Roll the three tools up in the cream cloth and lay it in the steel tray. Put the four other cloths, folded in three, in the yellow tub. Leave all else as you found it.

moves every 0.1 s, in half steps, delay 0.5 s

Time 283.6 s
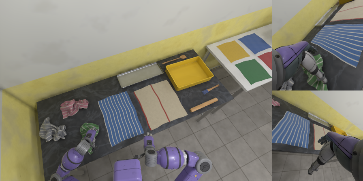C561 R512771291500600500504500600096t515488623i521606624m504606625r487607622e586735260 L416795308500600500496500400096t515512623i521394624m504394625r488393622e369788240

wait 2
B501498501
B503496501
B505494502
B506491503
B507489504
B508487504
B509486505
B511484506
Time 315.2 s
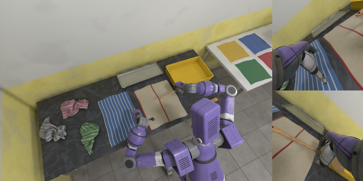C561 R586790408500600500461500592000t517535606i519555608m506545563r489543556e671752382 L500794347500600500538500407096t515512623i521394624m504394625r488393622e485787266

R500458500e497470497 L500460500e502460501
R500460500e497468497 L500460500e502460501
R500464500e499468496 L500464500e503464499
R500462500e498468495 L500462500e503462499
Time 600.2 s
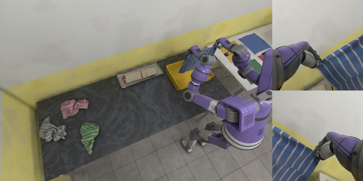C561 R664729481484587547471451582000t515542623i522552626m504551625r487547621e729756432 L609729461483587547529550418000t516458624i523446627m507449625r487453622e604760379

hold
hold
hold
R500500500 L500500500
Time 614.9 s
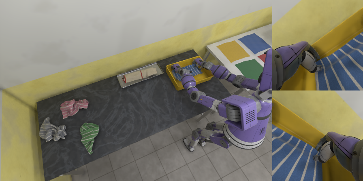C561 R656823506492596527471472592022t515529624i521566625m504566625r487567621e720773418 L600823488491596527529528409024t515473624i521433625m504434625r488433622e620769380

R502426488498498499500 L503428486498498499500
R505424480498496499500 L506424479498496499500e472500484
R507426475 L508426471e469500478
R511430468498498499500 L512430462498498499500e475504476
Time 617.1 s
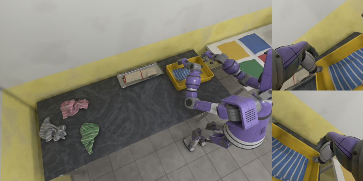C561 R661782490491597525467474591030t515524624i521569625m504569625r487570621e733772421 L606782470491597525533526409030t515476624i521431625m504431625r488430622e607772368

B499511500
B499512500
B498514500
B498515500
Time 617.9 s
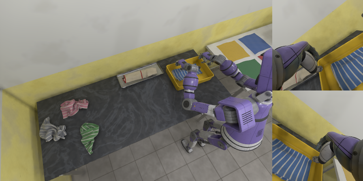C561 R654782487491597525467474591030t515524624i521569625m504569625r487570621e726772417 L599782466491597525533526409030t515476624i521431625m504431625r488430622e600772364

B498521500
B497522500
B497524500
B497525499
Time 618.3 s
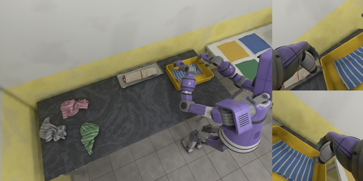C561 R648782483491597525467474591030t515524624i521569625m504569625r487570621e719772414 L593782463491597525533526409030t515476624i521431625m504431625r488430622e594772360

B497525499
B497526500
B497528500
B497529500
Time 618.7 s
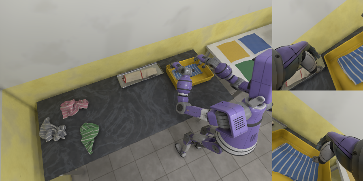C561 R639782479491597525467474591030t515524624i521569625m504569625r487570621e711772409 L585782458491597525533526409030t515476624i521431625m504431625r488430622e585772356

B497530500
B496531500
B496532500
B496533500
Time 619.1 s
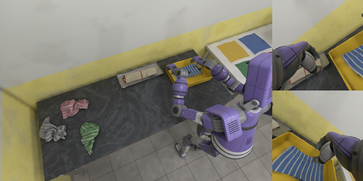C561 R630782473491597525467474591030t515524624i521569625m504569625r487570621e701772403 L575782453491597525533526409030t515476624i521431625m504431625r488430622e575772350

B496534500
B496535500
B496535500
B496536500
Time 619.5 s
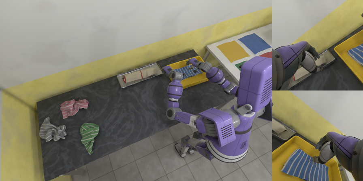C561 R618782467491597525467474591030t515524624i521569625m504569625r487570621e690772397 L564782447491597525533526409030t515476624i521431625m504431625r488430622e564772344

B496536499
B496537499
B495538500
B495538500
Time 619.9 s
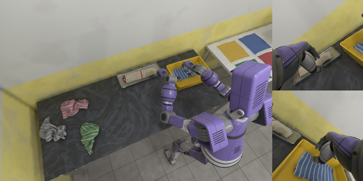C561 R605782460491596525467474591030t515524624i521569625m504569625r487570621e676772390 L550782439491597525533526409030t515476624i521431625m504431625r488430622e551772337

B495539500
B496540500
B496540500
B495541500
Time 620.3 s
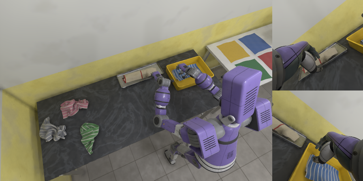C561 R592782452491597525467474591030t515524624i521569625m504569625r487570621e662772382 L537782432491597525533526409030t515476624i521431625m504431625r488430622e537772329

B495541500
R501500498 B495541500
B495541500
B495541500
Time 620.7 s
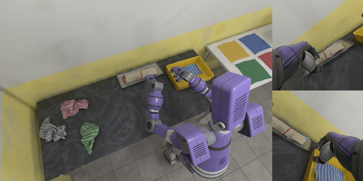C561 R577782444491596525467474591030t515524624i521569625m504569625r487570621e647772374 L522782424491597525533526409030t515476624i521431625m504431625r488430622e522772321

B496542499
B496543499
B495542500
B495543500
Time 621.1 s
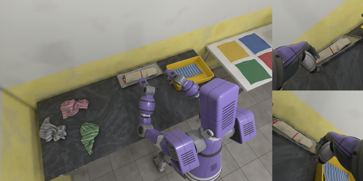C561 R561782435491596525467474591030t515524624i521569625m504569625r487570621e632772365 L506782415492597525533526409030t515476624i521431625m504431625r488430622e506772312

B495542500
B495542500
B495542500
B495543500
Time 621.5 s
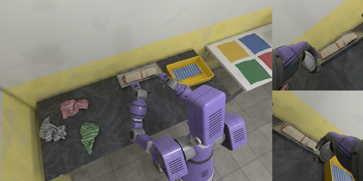C561 R546782427491597525467474591030t515524624i521569625m504569625r487570621e616772356 L491782407492597525533526409030t515476624i521431625m504431625r488430622e490772304

B495542500
B495542500
B495542500
B495540499
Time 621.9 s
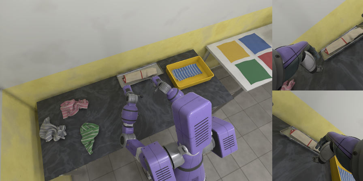C561 R530782418491597525467474591030t515524624i521569625m504569625r487570621e600772348 L475782398491597525533526409030t515476624i521431625m504431625r488430622e474772295

B496540499
B496540500
B495540500
B495540500
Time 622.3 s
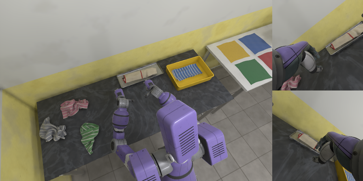C561 R514782409491597525467474591030t515524624i521569625m504569625r487570621e584772339 L459782389491597525532526409030t515476624i521431625m504431625r488430622e458772286

B495539500
B496538500
B496537500
B496537500
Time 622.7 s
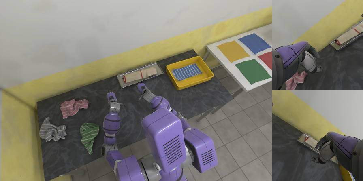C561 R499782401491597525467474591030t515524624i521569625m504569625r487570621e569772331 L444782381492597525532526409030t515476624i521431625m504431625r488430622e444772278

B496536500
B496535500
B496535500
B496534500
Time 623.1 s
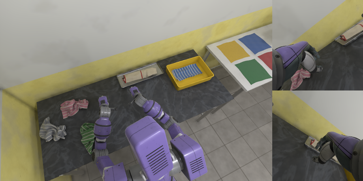C561 R484782393491596525467474591030t515524624i521569625m504569625r487570621e555772323 L429782373491597525532526409030t515476624i521431625m504431625r488430622e429772270

B496533499
B496531499
B496531500
B496530500
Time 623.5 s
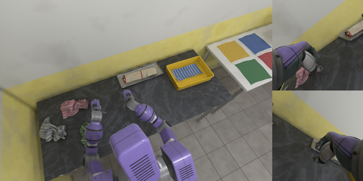C561 R470782385491596525467474591030t515524624i521569625m504569625r487570621e541772315 L416782366492597525532526409030t515476624i521431625m504431625r488430622e415772263

B497529500
B497528500
B497527500
B497526500
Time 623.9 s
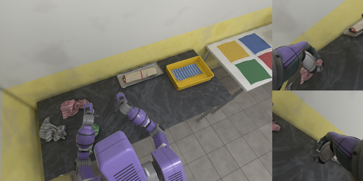C561 R458782379491596525468474591030t515524624i521569625m504569625r487570621e529772308 L404782359492597525532526409030t515476624i521431625m504431625r488430622e403772256

B497525500
B497524500
B497523500
B498521500
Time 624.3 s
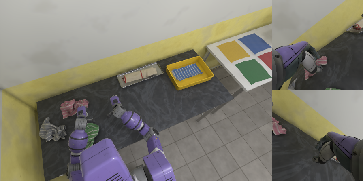C561 R447782373491597525468474591030t515524624i521569625m504569625r487570621e519772303 L393782353492597525532526409030t515476624i521431625m504431625r488430622e393772250

B498520500
B498519500
B498517500
B498516500
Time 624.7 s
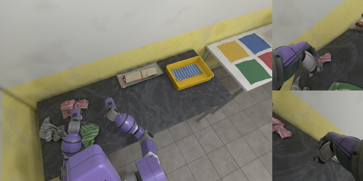C561 R438782367491596525468474591030t515524624i521569625m504569625r487570621e509772298 L383782348492597525532526409030t515476624i521431625m504431625r488430622e383772245

B498515500
B498514500
B499513500
B499511499
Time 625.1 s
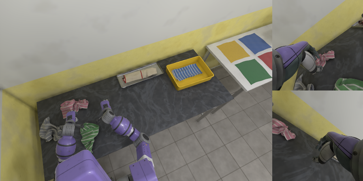C561 R431782364491597525468474591030t515524624i521569625m504569625r487570621e502772294 L376782344492597525532526409030t515476624i521431625m504431625r488430622e376772241

B499510499
B499508500
B499507501
B499506500
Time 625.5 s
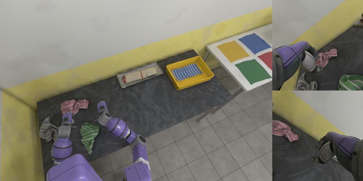C561 R425782360491596525468474591030t515524624i521569625m504569625r487570621e497772291 L370782341492597525532526409030t515476624i521431625m504431625r488430622e371772238

B500504500
B500502500
hold
hold
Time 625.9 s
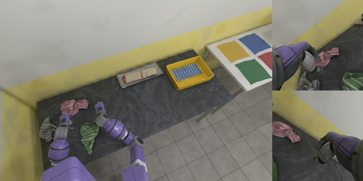C561 R422782359491596525468474591030t515524624i521569625m504569625r487570621e494772289 L367782339492597525532526409030t515476624i521431625m504431625r488430622e368772237

hold
hold
R498500499m500499500 L499500497t500501500m500499500
R493500495498498499500t500502500i500499500r500497500 L498502482500502500500t500506500i500494500m500494500r500494500
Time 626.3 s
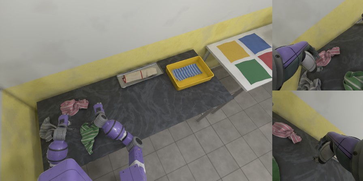C561 R420782358491597525468474591030t515524624i521569625m504569625r487570621e493772288 L365782338492597525532526409030t515476624i521431625m504431625r488430622e367772236

R485500488498494499500t500511498i500494499m500497499 L496504464498504499500t500510500i500490500m500490500r500490500
R475502480496492499500t500502500i500499500m500499500 L495506443496506499500
R465504473495490496500t500509498i500495499m500497499 L496508428496508499500
R458510468493488495500t500497501i500501501m500499501 L500512417494510498500
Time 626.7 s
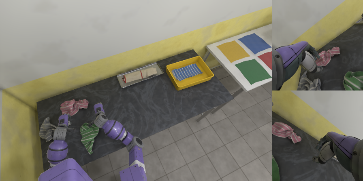C561 R420782358491597525468474591030t515524624i521569625m504569625r487570621e493772288 L365782338492597525532526409030t515476624i521431625m504431625r488430622e367772236

R456512463492486497500 L506516411492510499500
R453516460492484497500 L513520411492512499500
R450520457491484495500e479492505 L520522414494512498500
R446522455491484495500e481484510 L528524416492512497500
